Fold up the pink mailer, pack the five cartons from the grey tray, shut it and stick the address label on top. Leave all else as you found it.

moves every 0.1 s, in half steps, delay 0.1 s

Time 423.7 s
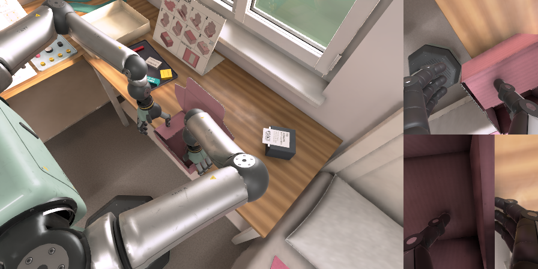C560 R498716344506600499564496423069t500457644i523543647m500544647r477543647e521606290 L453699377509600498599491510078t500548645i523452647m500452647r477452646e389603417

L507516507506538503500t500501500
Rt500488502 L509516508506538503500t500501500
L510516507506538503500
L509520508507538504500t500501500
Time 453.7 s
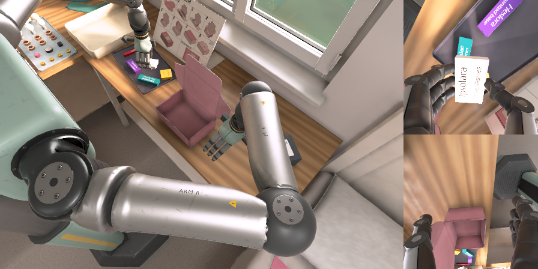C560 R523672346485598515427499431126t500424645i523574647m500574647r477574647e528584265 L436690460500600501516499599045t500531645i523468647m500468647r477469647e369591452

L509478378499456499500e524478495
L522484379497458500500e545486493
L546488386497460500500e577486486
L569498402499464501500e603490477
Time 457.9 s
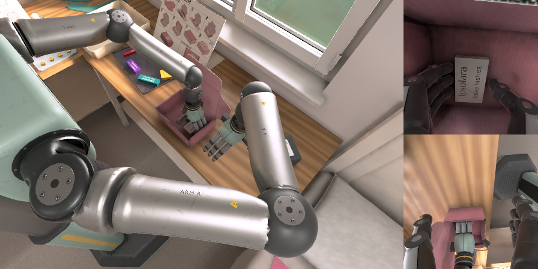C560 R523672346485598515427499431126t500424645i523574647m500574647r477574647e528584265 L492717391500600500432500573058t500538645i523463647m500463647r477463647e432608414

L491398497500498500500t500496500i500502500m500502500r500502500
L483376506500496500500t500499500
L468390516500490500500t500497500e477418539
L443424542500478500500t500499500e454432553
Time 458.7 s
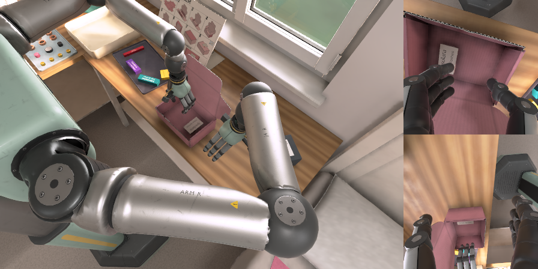C560 R523672346485598515427499431126t500424645i523574647m500574647r477574647e528583265 L478689400500600500419500559054t500536645i523465647m500465647r477465647e415589434

L404494577499462501500e406476551
L404494577499462501500e406480543
L401496577500462503500
L404494583500462500500
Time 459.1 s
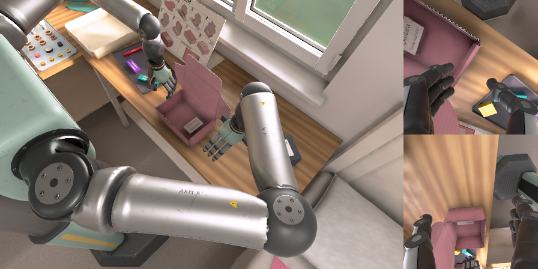C560 R523672346485598515427499431126t500424645i523574647m500574647r477574647e528584265 L457688417500600500406500534054t500536645i523465647m500465647r477465647e394585446

L408500584500460500500
L418500591500458500500e408502515
L428502598501456501500e420500509
L437504603501456501500e432506504
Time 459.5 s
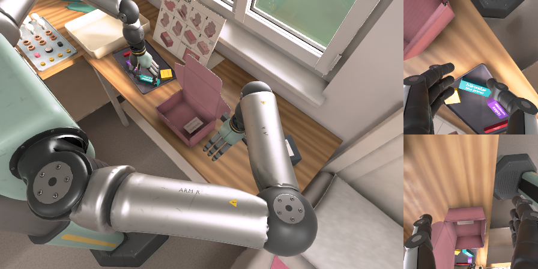C560 R522672346485598515427499431126t500424645i523574647m500574647r477574647e528583265 L435688438501600500400501501054t500536645i523465647m500465647r477465647e370585452

L440508606500454500500e443508501
L440508606500454500500
L440508606501454501500
L445508597501458501500
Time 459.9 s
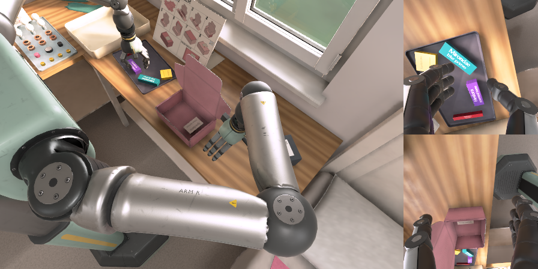C560 R523672346485598515427499431126t500424645i523574647m500574647r477574647e528583265 L422689461500600500406500467054t500536645i523465647m500465647r477465647e356587452

L451504586500462500500
L459502572500468500500
L467502554503476500500
L484502529503488500500
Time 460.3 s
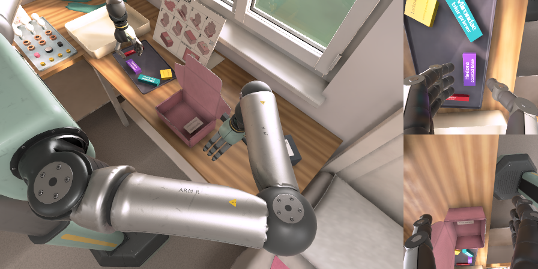C560 R522672346485598515427499431126t500424645i523574647m500574647r477574647e528583265 L412691480500600499419499441054t500536645i523465647m500465647r477465647e350589452

L495498509
Le507494501
hold
L500498497500500500500
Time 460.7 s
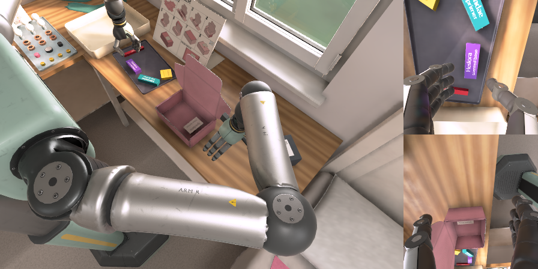C560 R522672346485598515427499431126t500424645i523574647m500574647r477574647e528583265 L410691484500600500423500437054t500536645i523465647m500465647r477465647e350589452

hold
L499506499
L500538497
L501572499
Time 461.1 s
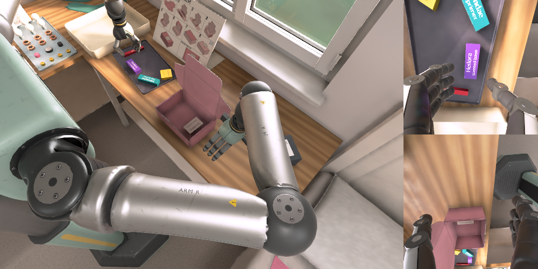C560 R522672346485598515427499431126t500424645i523574647m500574647r477574647e528583265 L410692484500600500423500437054t500536645i523465647m500465647r477465647e350589452

L501580499
L501570499
L500558497e528526502
L497544497
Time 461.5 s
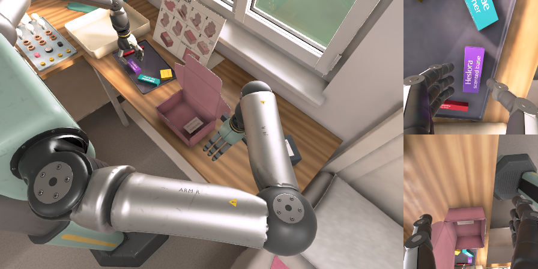C560 R523672346485598514427499431126t500424645i523574647m500574647r477574647e528583265 L410708484500600499422499437054t500536645i523465647m500465647r477465647e355597452

L498534496
L499526499
L499514499
L499502499
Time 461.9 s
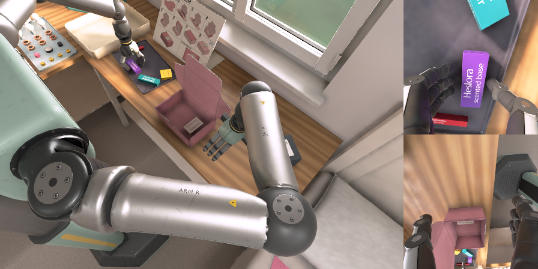C560 R522672346485598515427499431126t500424645i523574647m500574647r477574647e528583265 L410716484500600500423500437054t500536645i523465647m500465647r477465647e358601452

hold
hold
Lt500497500i500504500m500504500r500504500
L499498499t500495500i500505500m500505500r500505500
Lt500495500i500505500m500505500r500505500
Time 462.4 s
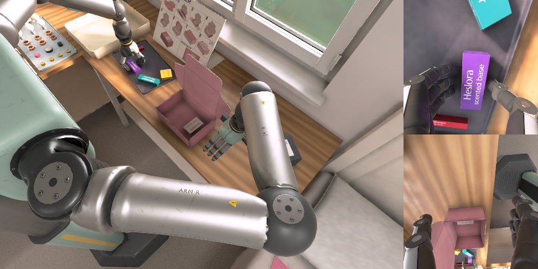C560 R522672346485598515427499431126t500424645i523574647m500574647r477574647e528583265 L410717484500600500423500437053t500536645i523466647m500465647r477466647e358601452

Lt500495500i500505500m500505500r500505500
Lt500495500i500505500m500505500r500505500
Lt500495500i500506500m500505500r500505500
Lt500499500i500506500m500505500r500505500
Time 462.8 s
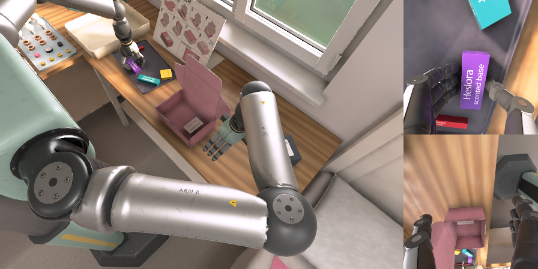C560 R522672346485598515427499431126t500424645i523574647m500574647r477574647e528583265 L410717484500600500423500437041t500530645i523472647m500471647r477472647e358601452

Lt500501500i500506500m500506500r500505500
L500498497i500506500m500506500r500505500
Li500506500m500506500r500505500
L500498497i500506500m500506500r500506500
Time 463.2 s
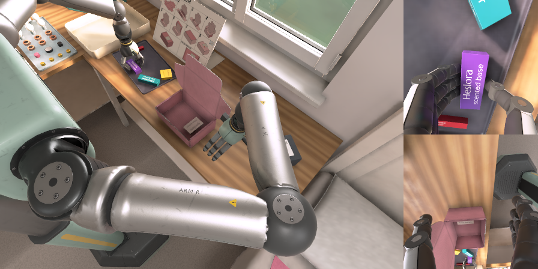C560 R522672346485598515427499431126t500424645i523574647m500574647r477574647e528583265 L410717484500600500423500437035t500530645i523477647m500477647r477477647e358601452

Li500506500m500503500r500501500
Li500502500r500501500
Lt500493499i500503499m500503499r500503499
L497472497t500488497i500505498m500505498r500506498
L496424496t500485496i500507497m500507497r500507497
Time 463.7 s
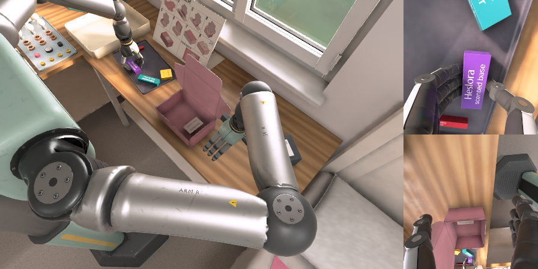C560 R522672346485598515427499431126t500424645i523574647m500574647r477574647e528583265 L411716484500600500423500437034t500532645i523480648m500480647r477480647e358601452

L504394482500508500500
Re502502504 L516396454500518500500t500486496i500507498m500507498r500507498e482448499
L534418427500530500500
L549450408499542501500
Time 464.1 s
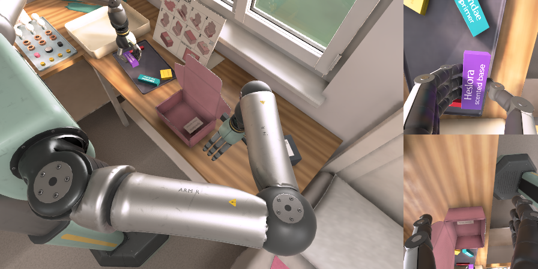C560 R522672346485598514428499431126t500424645i523574647m500574647r477574647e528584265 L412698479501600500419500442031t500530645i523481647m500481646r477481646e352592452

L557472397499550501500
L560476394500550500500e545484502
L557476394500550500500e555480500
L556476393500550500500e562482499
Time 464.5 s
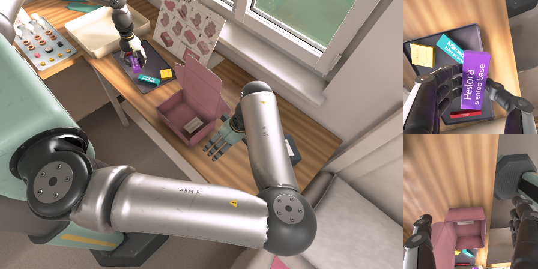C560 R523672346485598514427499431126t500424645i523574647m500574647r477574647e528584265 L423690458500600500404500472031t500529645i523481647m500481647r477481647e357587452

L559478396499548501500
L564482398499546501500
L573490404499544499500
L582496412499540499500e604492478
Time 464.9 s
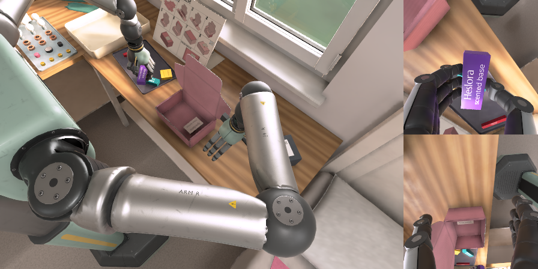C560 R522672346485598515428499431126t500424645i523574647m500574647r477574647e528584265 L436686436500600500400499509031t500529645i523481647m500481647r477481647e372584451

L586502419500536500500
L592504422500534500500
L590506420499534499500
L590504423499532499500
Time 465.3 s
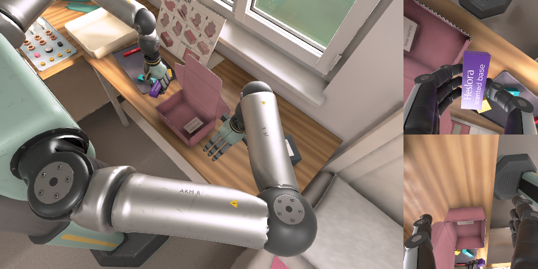C560 R523672346485598515427499431126t500424645i523574647m500574647r477574647e528584265 L453686420500600500406499534031t500529645i523481647m500481647r477481647e395584445

L590504423500532500500e602504437
L590504423501534499500e600498424
L588510426500534497500
L585522429499532499500
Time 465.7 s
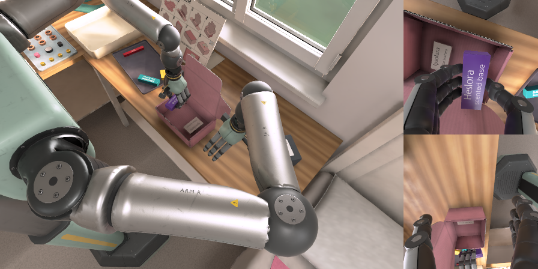C560 R523672346485598515427499431126t500424645i523574647m500574647r477574647e528584265 L476688402499600500419499559031t500529645i523481647m500481647r477480647e417584432

L568544443500524500500
L538574470501514499500
L514584491500506497500
L501574501
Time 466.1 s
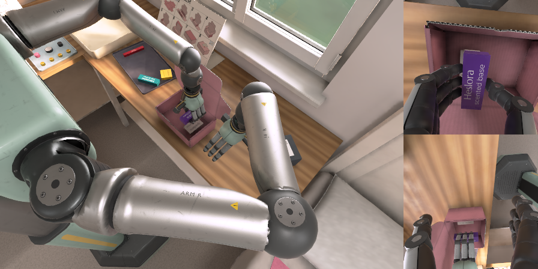C560 R523672346485598515427499431126t500424645i523574647m500574647r477574647e528584265 L491695390499600500431499572031t500529645i523481647m500481647r477480647e431592417

L497558503
L497544503e505524486
L499528501e507516487
L497512500
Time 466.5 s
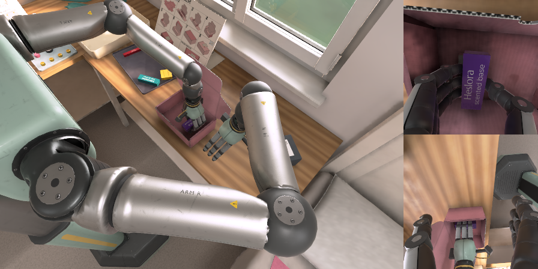C560 R523672346485598515428499431126t500424645i523574647m500574647r477574647e528584265 L492712390499600500432500573031t500529645i523481647m500481647r477480647e433601414

hold
hold
hold
hold
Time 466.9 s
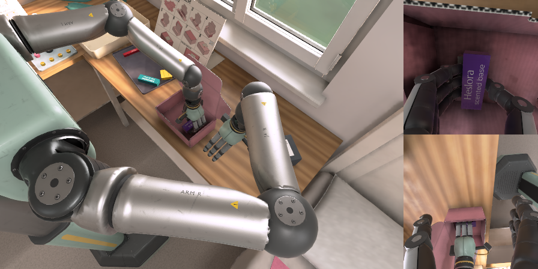C560 R523672346485598515427499431126t500424645i523574647m500574647r477574647e528584265 L492713390500600500432500573031t500529645i523481647m500481647r477480647e433602413

hold
L496496502
hold
hold
L496498499
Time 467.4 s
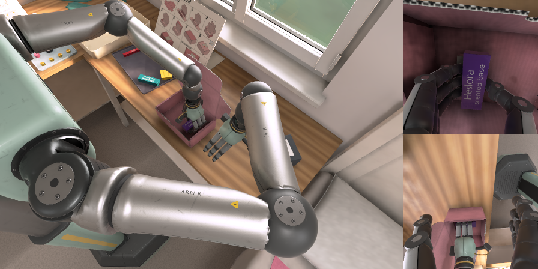C560 R523672346485598515427499431126t500424645i523574647m500574647r477574647e528584265 L492713390500600500431500573031t500529645i523481647m500481647r477480647e433602414

hold
Lt500490497i500506498m500506498r500506498
Lt500497499i500502499m500502499r500502499
Lt500501500i500499500m500499500r500499500
hold
Li500499500m500499500r500499500
Lt500501500i500499500m500499500r500499500
Lt500503500i500497500m500497500r500497500
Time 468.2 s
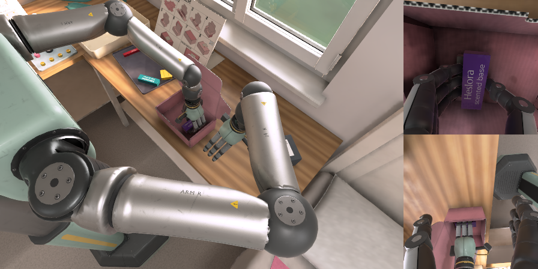C560 R523672346485598515427499431126t500424645i523574647m500574647r477574647e528584265 L492713390500600500431500573035t500531645i523479647m500479647r477479647e433602414

Lt500506500i500493500m500493500r500493500
Lt500505500i500491500m500492500r500492500
Lt500502500
Lt500499500
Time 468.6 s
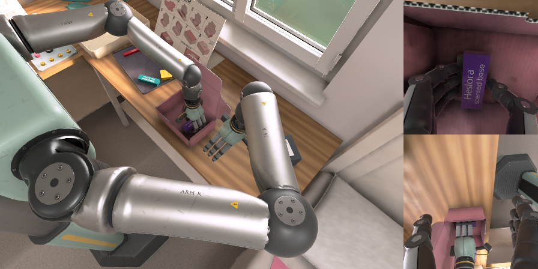C560 R523672346485598515427499431126t500424645i523574647m500574647r477574647e528584265 L492713390500600500431500573046t500536645i523472647m500472647r477472647e433602414

Lt500498500
Lt500497500r500499500
Lt500497500
hold
L497490500
L496446499
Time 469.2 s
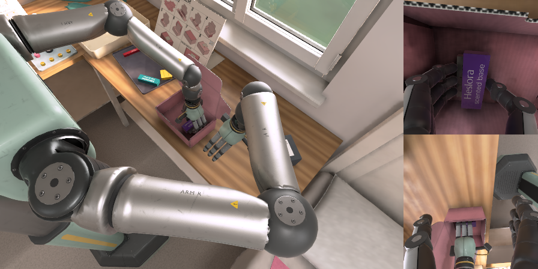C560 R523672346485598515427499431126t500424645i523574647m500574647r477574647e528584265 L492713390500600500432500573045t500533645i523469647m500470647r477470647e433602414

L490400499
L471388516500504500500
L447408535500508500500e456430552
L425442558500510500500
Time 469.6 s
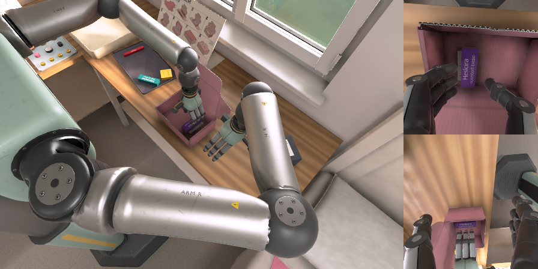C560 R523672346485598515428499431126t500424645i523574647m500574647r477574647e528584265 L488694392500600500433500574045t500533645i523469647m500470647r477470647e429591420

L414476567499512501500
L439494547
hold
L497498500501500501500
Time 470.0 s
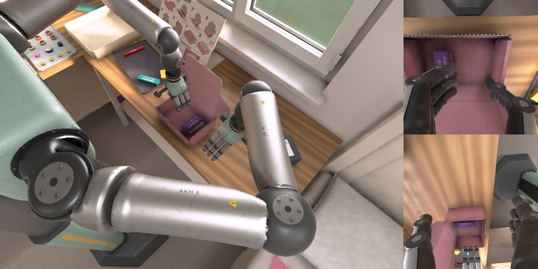C560 R522672347485598515428499431126t500424645i523574647m500574647r477574647e528584265 L474689403501600499438501578045t500533645i523469647m500470647r477470647e416583433

L500500497
L492498506t500501500i500499500m500498500r500498500
L457498536500506500500t500505500i500495500m500494500r500495500
L418496568500512500500t500508500i500492500m500491500r500491500e427484550
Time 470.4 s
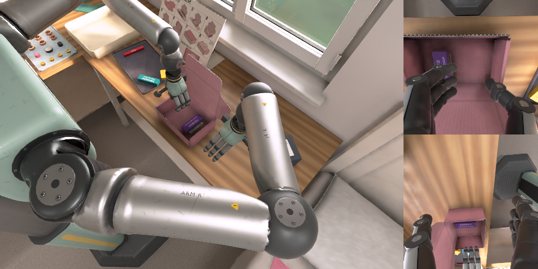C560 R523672346484598515427499431126t500424645i523574647m500574647r477574647e528584265 L473689404500600500438500579046t500533645i523469647m500469647r477469647e415583433

L398494583500514500500t500511500i500489500m500489500r500489500e408480556
L397492581500514500500t500512500i500489500m500488500r500488500e398482552
L401494580500514500500r500492500e398488543
L408496581500516500500e402492533
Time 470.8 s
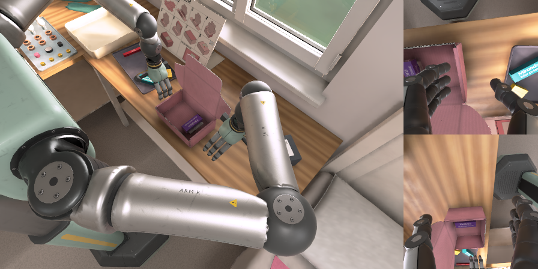C560 R522672346485598514428499431126t500424645i523574647m500574647r477574647e528584265 L452688421500600500447500585070t500544645i523457647m500457647r477457647e396579444

L437498598500518500500e424494521
L473504609501520501500
L511508616501524501500
L539510612500524500500
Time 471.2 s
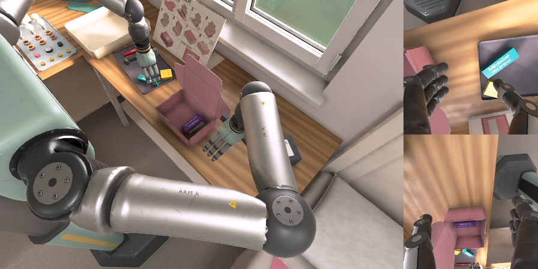C560 R522672346485598515427499431126t500424645i523574647m500574647r477574647e528584265 L442688443500600500460500591076t500547645i523455647m500454647r477454647e379578450

L549510605500522500500e551526490
L546508594503520500500e552530489
L536506576503516500500e551536488
L525504557503512500500e541530489
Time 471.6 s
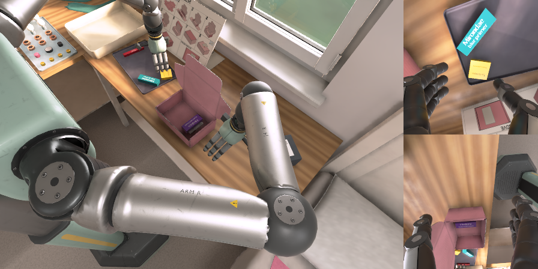C560 R523672346485598514427499431126t500424645i523574647m500574647r477574647e528584265 L451691463500600499473501596076t500547645i523455647m500454647r477454647e387582448

L513502532501508499500
hold
hold
hold
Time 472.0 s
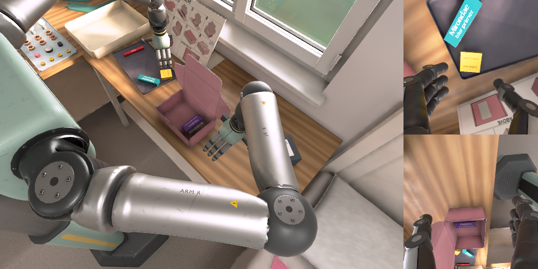C560 R523672346485598515428499431126t500424645i523574647m500574647r477574647e528584265 L455691471500600500479500598076t500547645i523455647m500454647r477454647e392586447

hold
hold
hold
L499500499
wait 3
L496534502
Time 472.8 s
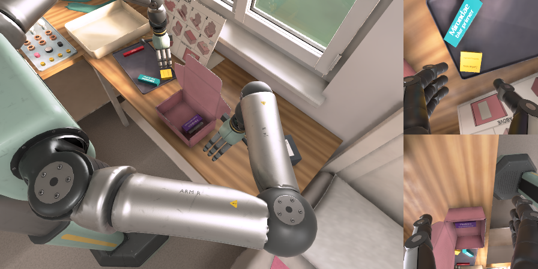C560 R523672346485598515427499431126t500424645i523574647m500574647r477574647e528584265 L455691471500600500479500598076t500547645i523455647m500454647r477454647e392586447

L494568503
L493576504
L497560503
L497550500
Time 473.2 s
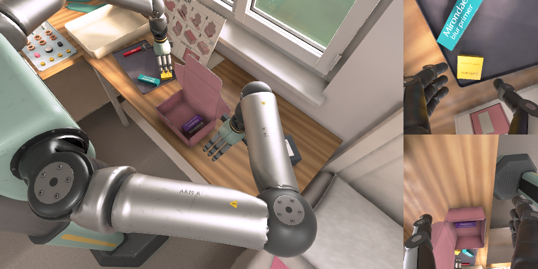C560 R523672346485598515427499431126t500424645i523574647m500574647r477574647e528584265 L454703471500600500479500598076t500547645i523455647m500454647r477454647e394593446

L497540500
L497532497
L497524500
L496512507
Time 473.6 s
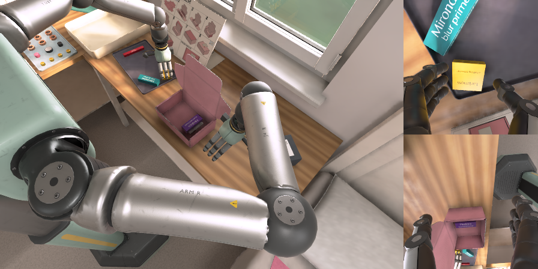C560 R523672346485598515427499431126t500424645i523574647m500574647r477574647e528584265 L454712472500600500479500598076t500547645i523455647m500454647r477454647e397600445

L496504513
L495500514
L492498517
L493498516e507514496
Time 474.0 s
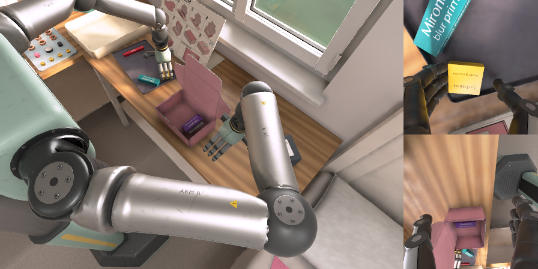C560 R523672346485598515427499431126t500424645i523574647m500574647r477574647e528584265 L454714474500600500479500598076t500547645i523454647m500454647r477454647e397601444

L495500514
L495504509
L497508503
L499512499
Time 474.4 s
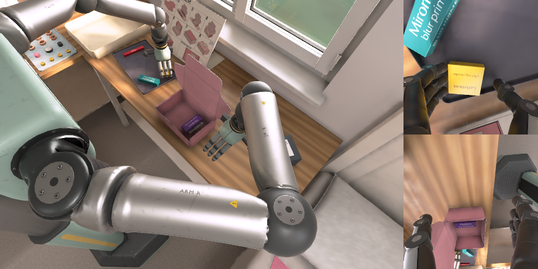C560 R523672346485598515427499431126t500424645i523574647m500574647r477574647e528584265 L453715477500600500479500598076t500547645i523455647m500454647r477454647e398603444

L497512497
L496506499
Li500499500
hold
